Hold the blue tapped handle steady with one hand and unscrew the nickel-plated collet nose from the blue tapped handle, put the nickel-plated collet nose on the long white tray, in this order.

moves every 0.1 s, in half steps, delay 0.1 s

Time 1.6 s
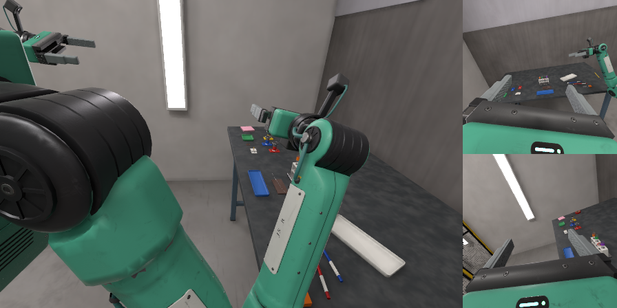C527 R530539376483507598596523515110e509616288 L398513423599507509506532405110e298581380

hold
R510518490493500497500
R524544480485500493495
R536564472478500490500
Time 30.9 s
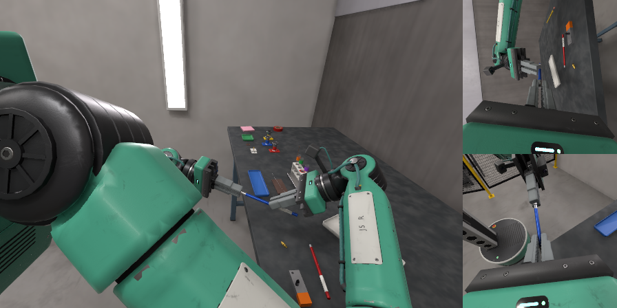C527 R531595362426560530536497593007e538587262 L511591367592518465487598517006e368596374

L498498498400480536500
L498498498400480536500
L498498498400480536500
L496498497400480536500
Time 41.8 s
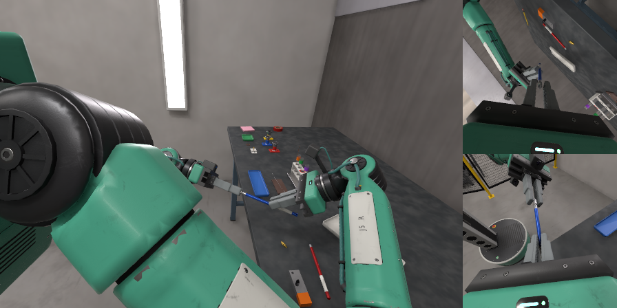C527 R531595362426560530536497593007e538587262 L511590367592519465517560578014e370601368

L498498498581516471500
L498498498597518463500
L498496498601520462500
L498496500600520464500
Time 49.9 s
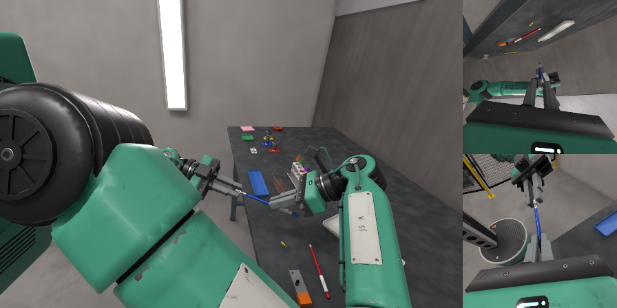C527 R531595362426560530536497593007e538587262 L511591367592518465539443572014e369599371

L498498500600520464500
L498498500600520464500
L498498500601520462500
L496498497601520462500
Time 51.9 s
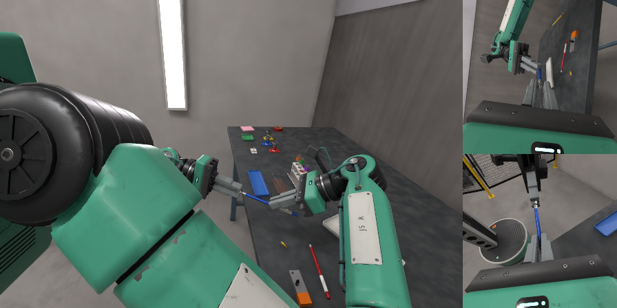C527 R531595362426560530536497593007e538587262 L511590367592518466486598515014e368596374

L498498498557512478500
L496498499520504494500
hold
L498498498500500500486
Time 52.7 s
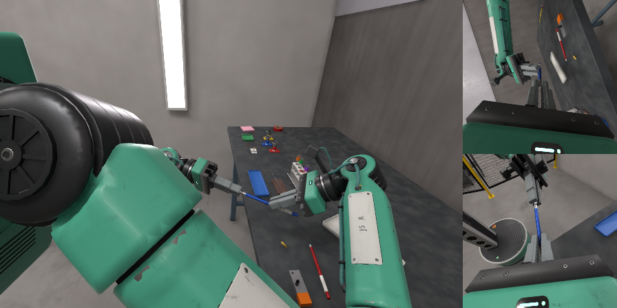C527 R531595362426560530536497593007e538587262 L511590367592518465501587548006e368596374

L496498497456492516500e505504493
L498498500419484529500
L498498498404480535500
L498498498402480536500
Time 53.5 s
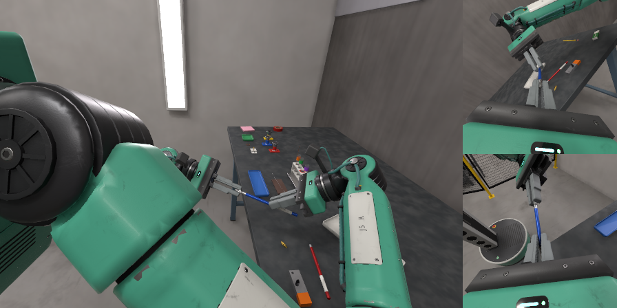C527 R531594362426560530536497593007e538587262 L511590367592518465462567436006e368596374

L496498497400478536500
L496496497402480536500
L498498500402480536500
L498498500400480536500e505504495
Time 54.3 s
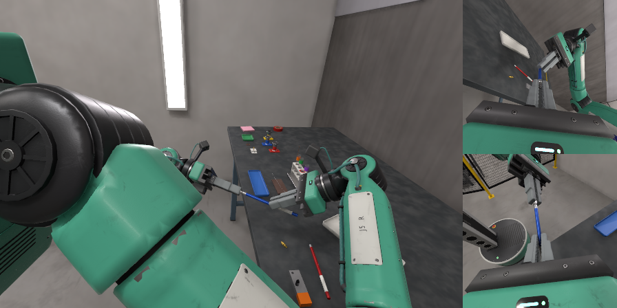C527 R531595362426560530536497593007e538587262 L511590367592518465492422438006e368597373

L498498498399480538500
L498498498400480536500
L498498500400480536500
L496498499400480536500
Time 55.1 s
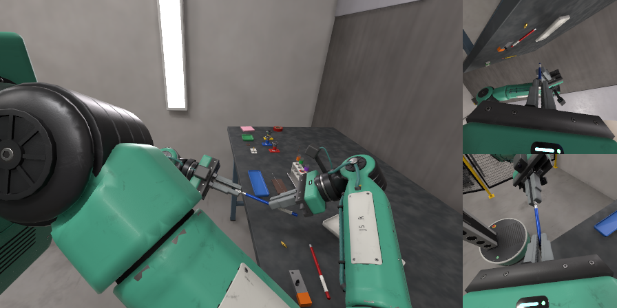C527 R531595362426560530536497593007e538587262 L510590367592518466539448576006e369599371

L498498498400480536500
L496498497400480536500
L496498497400480536500
L498498498406482535500
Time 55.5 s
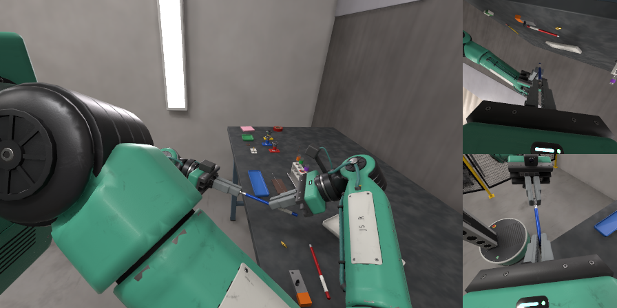C527 R531595362426560530535497593007e538587262 L510590367592518466529528592006e369600370

L498498498443490522500e508504491
hold
hold
L498498498500500500500
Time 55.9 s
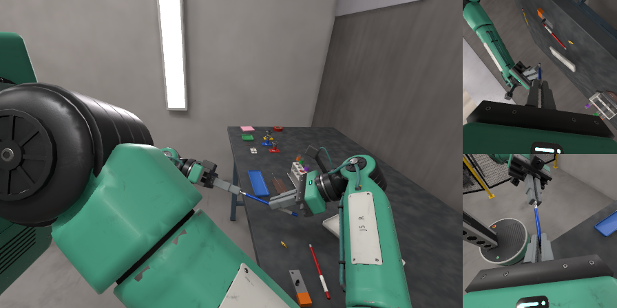C527 R531595362426560530535497593007e538587262 L510590367592518465517561578006e370601368

L498498498500500500510
L498498498500500500508
hold
hold
L496496499507502497500
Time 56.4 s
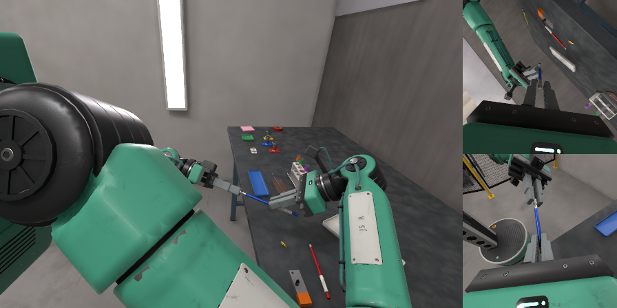C527 R531595362426560530536497593007e538587262 L511591367592518465517561577014e370601368

L496496499544508484500
L498498498583516471500
L498498498596520465500
L498498500600520464500
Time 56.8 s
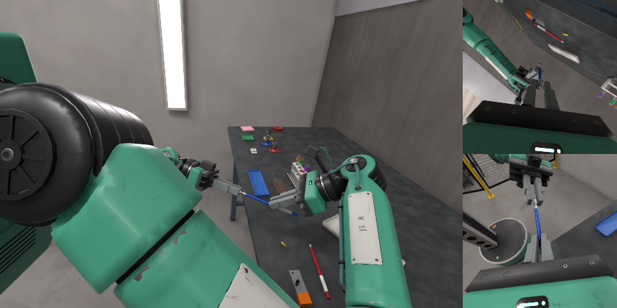C527 R531595362426560530536497593007e538587262 L510590367592519465528530591014e369600369

L498498500601520462500
L496496497600520464500
L496498497600520464500
L498498498601520462500
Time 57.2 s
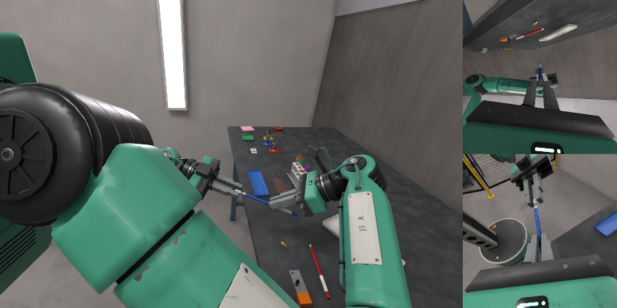C527 R531595362426560530536497593007e538587262 L510590367592519465539452578014e369598371

L498498500601520462500
L498498500600520464500
L498498500600520464500
L496496497600520464500
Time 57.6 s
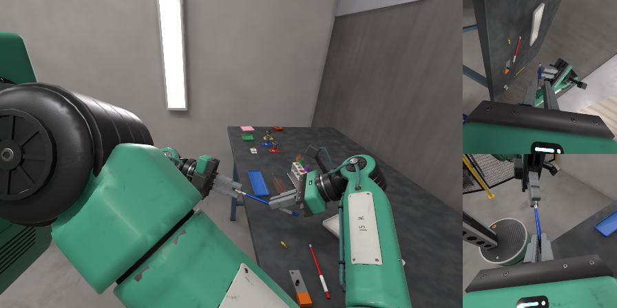C527 R531595362426560530536497593007e538587262 L510590367592518465524404514014e368598372

L496498497600520464500
L498498498601520462500
L498498498599520462500
L498498498598520464500
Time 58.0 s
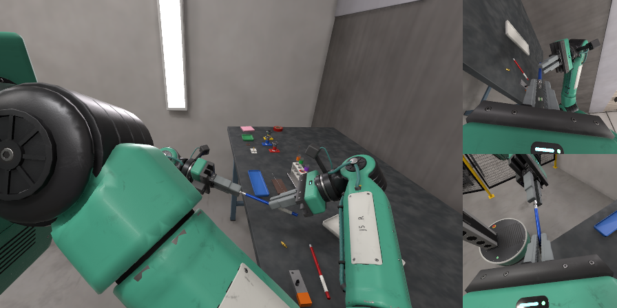C527 R531595362426560530536497593007e538587262 L510590367592519465494420440014e368597373

L498498500600520464500
L496498499603520463500
L496498497601520462500
L498498498600520464500
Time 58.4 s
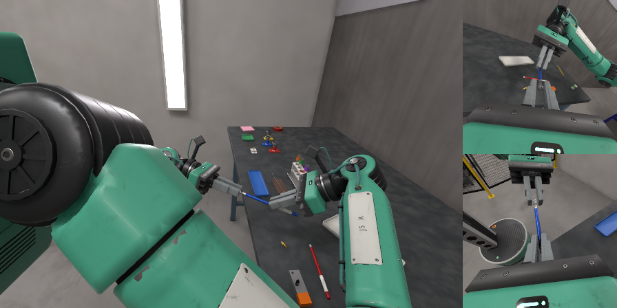C527 R531595362426560530536497593007e538587262 L510590367592518465467489406014e368597374

L498496498600520464500
L498496498600520464500
L498498498598520464500
L496498499600520464500
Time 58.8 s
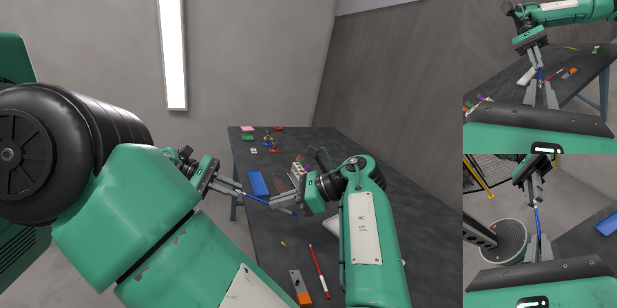C527 R531595362426560530536497593007e538587262 L511590367592518466462565434014e368596374

L496498499600520464500
L498498498600520464500
L498498498600520464500
L498496498594520465500
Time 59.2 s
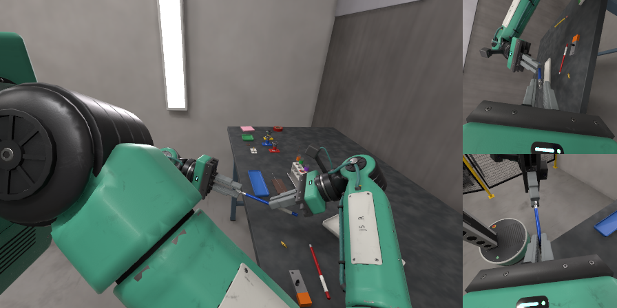C527 R531595362426560530536497593007e538587262 L510591367592518466482598505014e368596374

L498498498559512479500
L498498498
hold
L496498499500500500486
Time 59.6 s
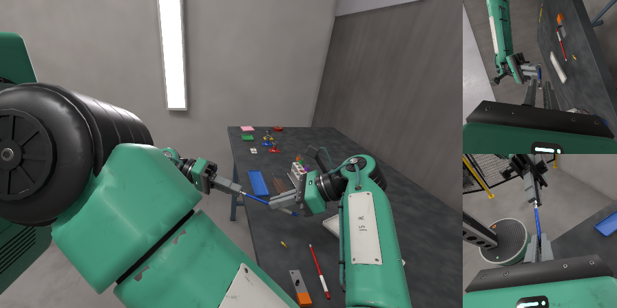C527 R531595362426560530536497593007e538587262 L511590367592518466501588548014e368596374

hold
hold
hold
L498498498493500503500
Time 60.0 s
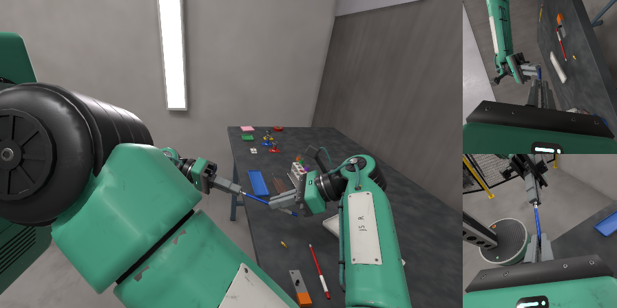C527 R531595362426560530536497593007e538587262 L510590367592518465501587548006e368596375

L498496498459492515500e505504493
L498496498423484528500
L496498497408482533500
L496498497404480533500
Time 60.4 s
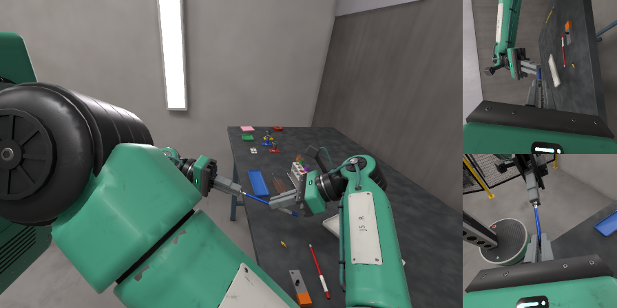C527 R531594362426560530536497593007e538587262 L510590367592519465487597519006e368596374

L498498500404480535500
L498498498404482535500
L498498498404480535500
L498498498404480535500
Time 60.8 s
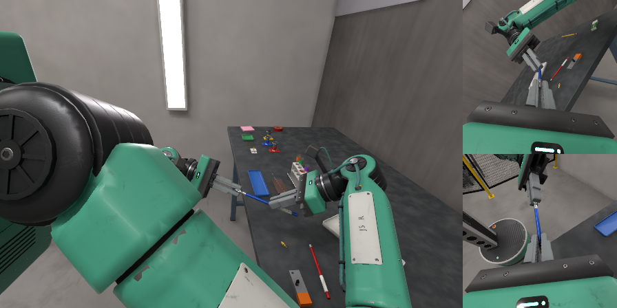C527 R531595362426560530536497593007e538587262 L510590367592518465465577447006e368596374

L496496499406482533500e505504493
L498498500406480533500
L498498498404480535500
L496498497404480535500
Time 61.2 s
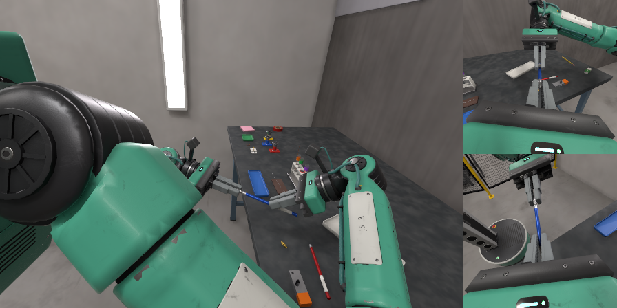C527 R531595362426560530536497593007e537587262 L510590367592518465463511408006e368597373

L498498498404480535500
L498498498404482535500
L498498498406482535500e505504495
L496498499406480535500
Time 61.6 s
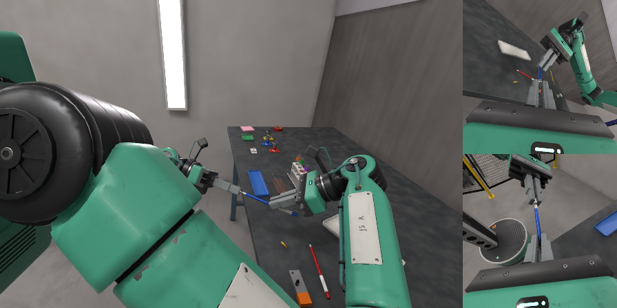C527 R531595362426560530536497593007e538587262 L510590367592518465484437424006e368597373

L496496499404480535500
L496496499404480535500
L496498499404480535500
L494498499412482532500
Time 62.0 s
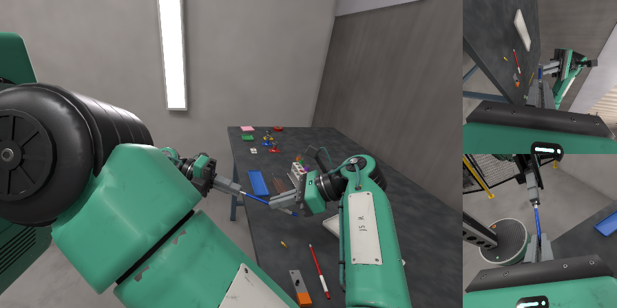C527 R531595362426560530536497593007e538587262 L510590367592518466515402487006e368597373

L494498499446490518500
hold
L498498498498500502500
hold
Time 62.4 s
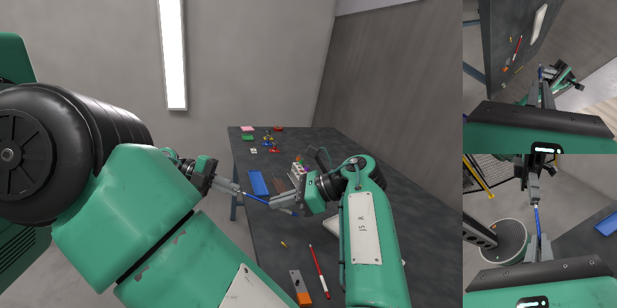C527 R531595362426560530536497593007e538587262 L510590367592518465529409529006e367598372

hold
R509502496500508498500
R522508494498516498500
R530516491496522497500
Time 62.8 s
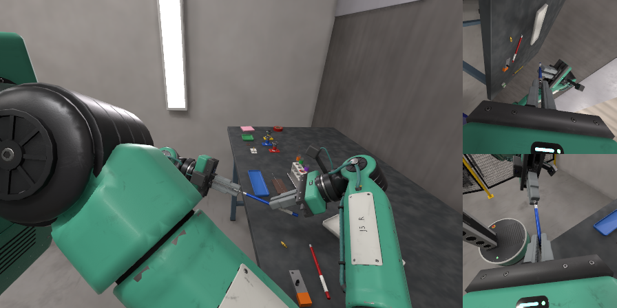C527 R532595362427560532538497593007e537587261 L510590367592519465529409529006e368598373

R536524491496528497500
R551538489494534497500
R562552485495536495500
R568558484497536495500
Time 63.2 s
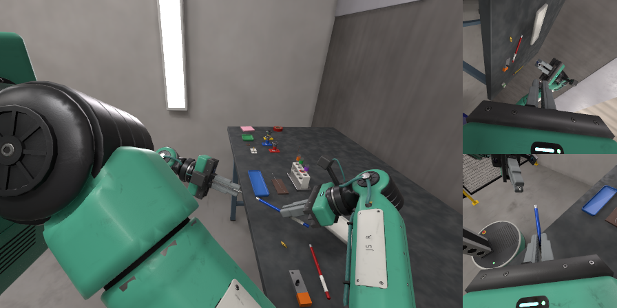C527 R541601360436563544556499583007e532589256 L510590367592519465529409529006e368598373

R570558483497536495500
R562548483495538495500
R552538485495538495500
R545530488495536495500
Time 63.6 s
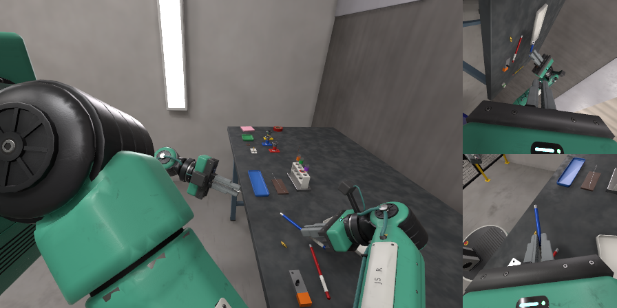C527 R556614356452566558577499564007e526593251 L510590367592519465529409529006e368598373

R541526489494536497500
R534526490494538497500
R532524490494538497500
R526520491494534499500
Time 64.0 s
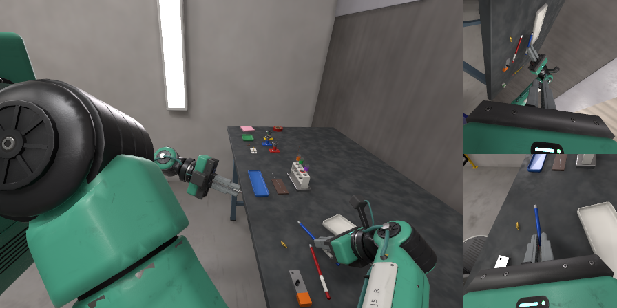C527 R566621354472570566592500540007e521595248 L510590367592519465529409529006e368598373

R522520492494530499500
R518524491496526497500
R514524492496520499500
R507524495498514500500
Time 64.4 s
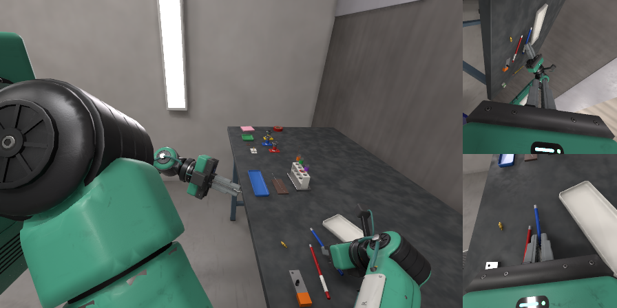C527 R572626352488573568598500517007e516597246 L510590367592519465529409529006e368598373

R502520498498508500500
R500510498
hold
hold
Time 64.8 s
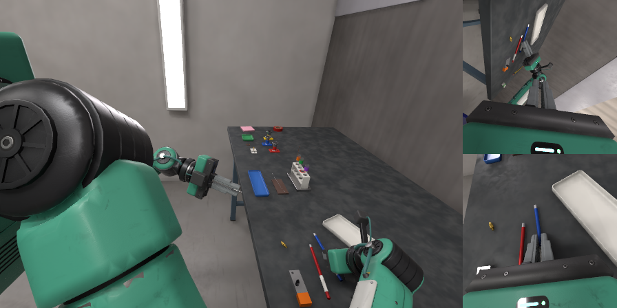C527 R573630352493574567599500510007e514599246 L510590367592519465529409529006e368598373

hold
Le498488512
R498504498 L498496500e490464541
L498496500e489444559
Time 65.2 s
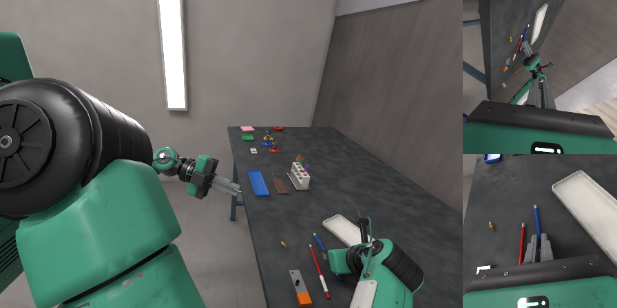C527 R573630352493574567599500510007e514598246 L510590367592518465529409529006e367597374

L500496500e491436557
Le495436550
Le498440542
L498496500e501444537
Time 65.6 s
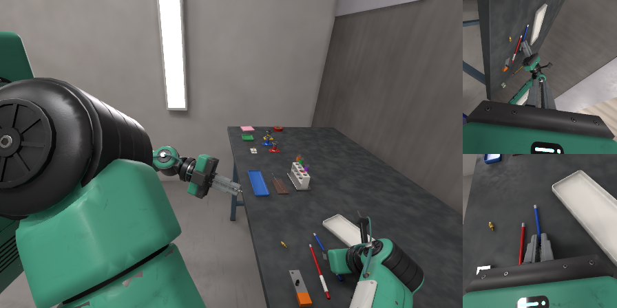C527 R573630352493573567599500510007e514598246 L510590367592519465529409529006e365583386

Le505448529
Le506454523
Le507462518
Le507466516
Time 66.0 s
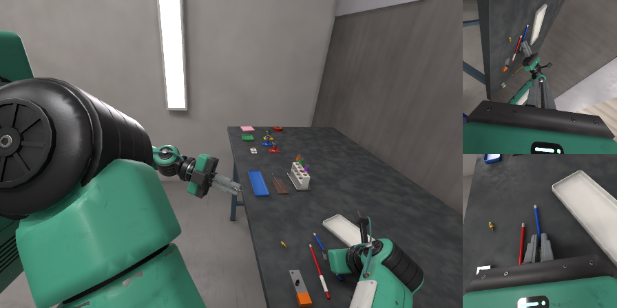C527 R573630352493573567599500510007e514598246 L510590367592519465530409529006e366572393

Le508466514
Le506472509
R498504498500500500511 L498498500502500498500e505480507
L496498497507500493500e498506498
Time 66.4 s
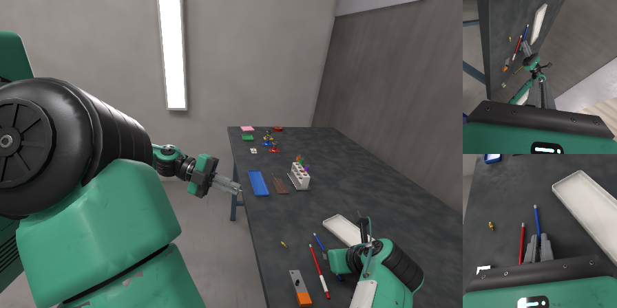C527 R573630352493573568599500510007e514598246 L510590367592518465529409529006e367565396

R496500499 L495498493513502486500
R489480502498496502500e507498503 L494496491518504481500
R477456506497492504500 L492496490523504478500
R451440513497488507500 L488496490525504474500
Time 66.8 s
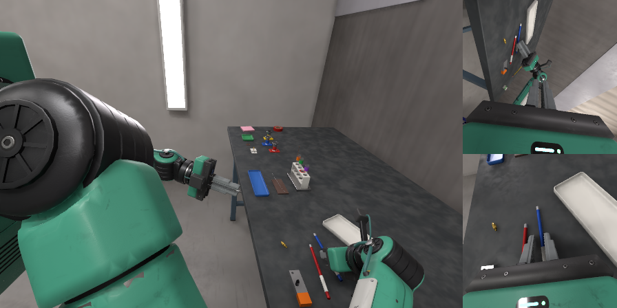C527 R572628352491574567599501512018e514598246 L509590366593512465519404518006e365571394

R425438518495484513500 L488496488526504472500
R409442519493480517500 L488498488526502472500
R403444518492478521500 L490498488526502472500
R400444514493478525500 L490498488526500472500
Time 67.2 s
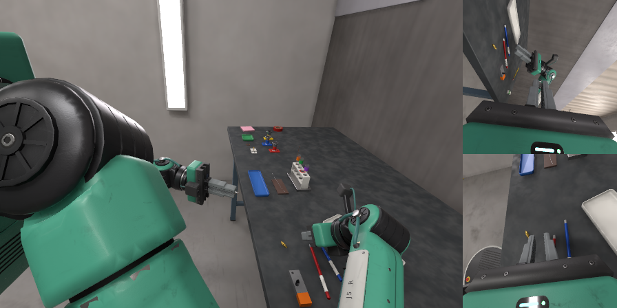C527 R555615356475575561596512524018e519594245 L507589364593499464499400498006e362586385

R401444508495480526500e517496516 L490496488525500474500
R404444502496480530500 L490494488526498472500
R410444501500480533500 L490496488526498472500
R419446499502480533500 L490498486526496472500
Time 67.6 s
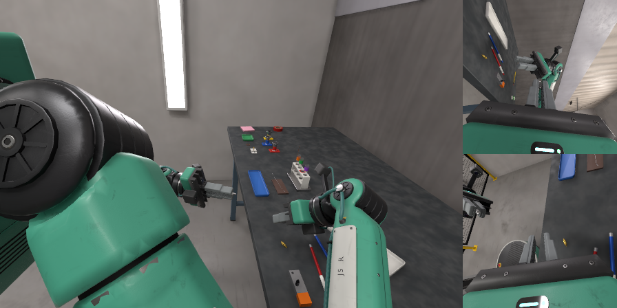C527 R534603358451569553587532537018e523593248 L505589362592487463478405478006e361600373

R428450494502480535500 L488496488524496472500
R434452494500482535500 L488496488523494474500
R440456495500484535500 L490496488523492474500e511528451
R446460496500484533500 L490496490523492474500e510520459
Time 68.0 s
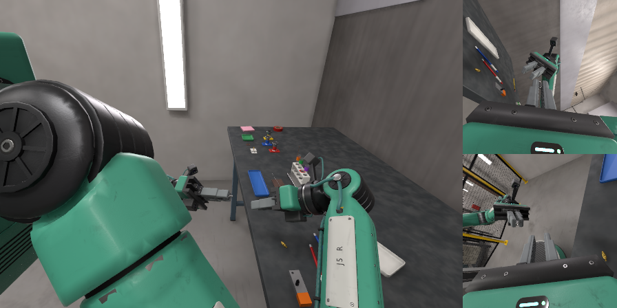C527 R519593358429554545570553548018e525594251 L503588360590475464460417460006e362610360

R450466497500484531500 L490496490521494475500e511518461
R455474500499488524500 L491496492516494481500
R463484501499492516500 L493498493510494488500
R478492500500496508500 L495498495505498493500
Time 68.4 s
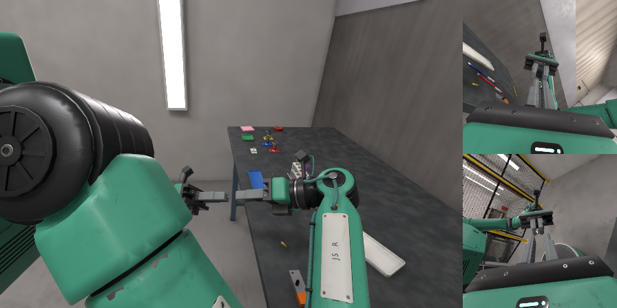C527 R509586358415538537553566554018e525596254 L501588358587465464450431447006e364614351

hold
hold
hold
R487504502500500500496 L498498498
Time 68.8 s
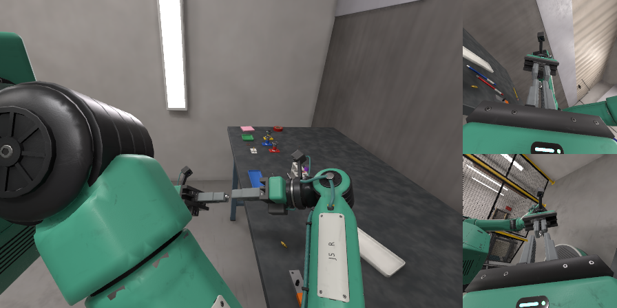C527 R507586358414536537551567554018e524597255 L501588358586464464449433446006e365615349

R478510506
R478510506
R483506505
R489502502
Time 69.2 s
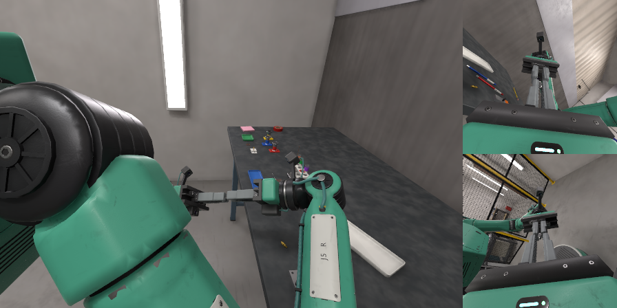C527 R503588360414536537551567554014e523598255 L501588358586464464449433446006e365615349

hold
hold
R498498498500500500486
hold
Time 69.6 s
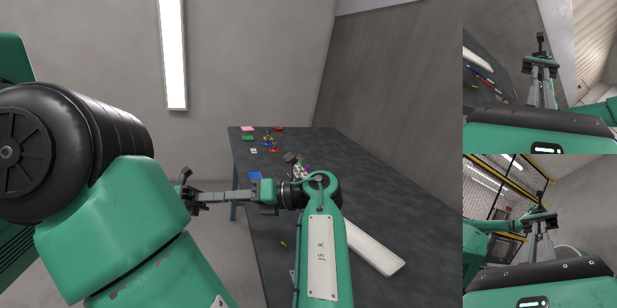C527 R503589360414536537551567554012e523598255 L501588358586464464449433446006e365615349

hold
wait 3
L498496498500500500516
hold
hold
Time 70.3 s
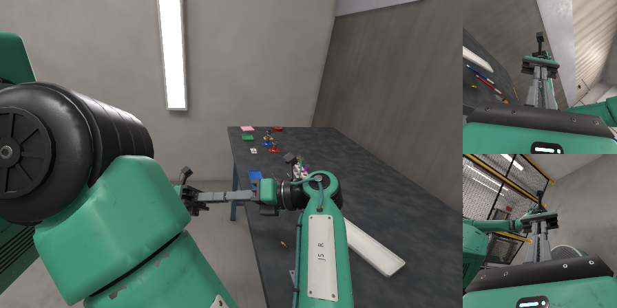C527 R503589360414536537551567554003e523598255 L501588358586464464449433446019e365615349

hold
L489502502502500502510
L474506509505500507500
R508500500501502496500 L465508514508500514511
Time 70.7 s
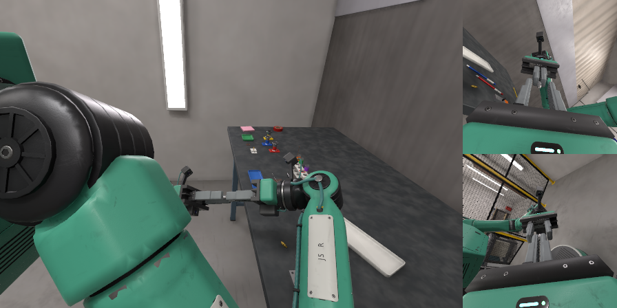C527 R503589360414536537551567554003e523598255 L501588358586465464450433446032e364615350

R529506499500506490500 L465506512508500520500
R553514502499514484500 L472504509510500524506
R568522505498520479500 L478502508510500524500
R578528507496522477500 L483500505508500520500
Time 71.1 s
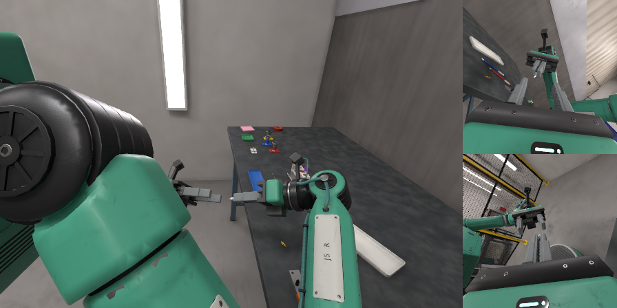C527 R510590360419542541558563551003e524596254 L494590361590480462460430441049e353610362

R584530508499524475500 L487498504507500516500
R588532509499524473500 L492498500504500509500
R590532509499526473500
R594530508501526476500
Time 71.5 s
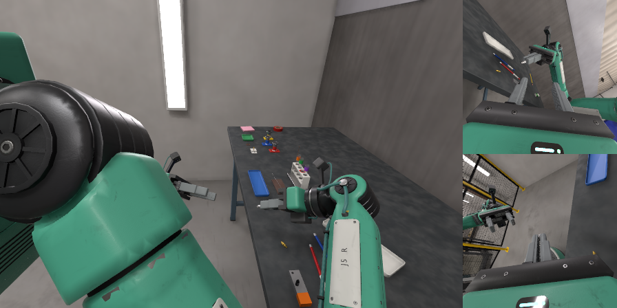C527 R528598362436556553577552538003e526594252 L492590362592493462469428438049e348602374

R599530506501526476500
R600528507501528476500 L498498500
R601526505503528476500
R604524501504528476500e497508507
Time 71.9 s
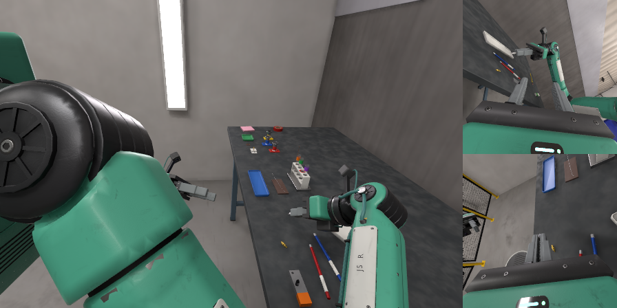C527 R551605364459565563591537521003e527593252 L492590362592493462469428438049e348602374

R604520499504528476500e496510509
R604518497504528476500
R603514493504528476500
R600510490504528476500
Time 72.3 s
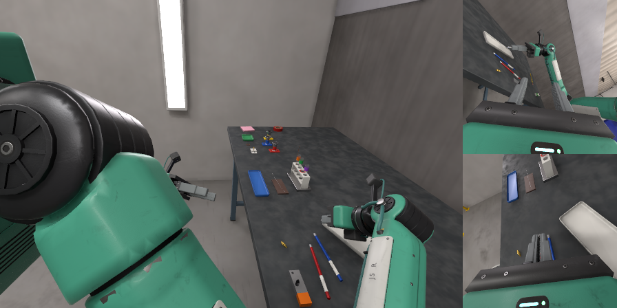C527 R574610364484568571598520503003e526594253 L491590362592493462469428438049e348602374

R592508487503526476500
R578510488502522480500
R556514492501516486500
R533512496500510492500
